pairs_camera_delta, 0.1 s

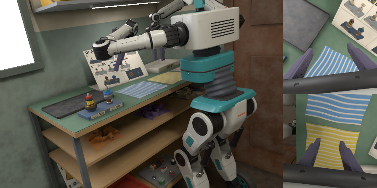R 118 -233 1507, 14 94 31, -68 -14 72, 54. L -144 -174 1414, -34 81 48, 13 -47 87, 97. Base. Camera 429, -14 -94 -31

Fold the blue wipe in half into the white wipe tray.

R: position x=-6 y=+12 z=-1 rotation rx=+0.0 ry=+0.0 rz=+0.1 | L: position x=+7 y=+11 z=-6 rotation rx=-1.0 ry=-4.7 rz=-6.1 grip=-6 | base forward=+0 left=+0 turn_left=+0.0
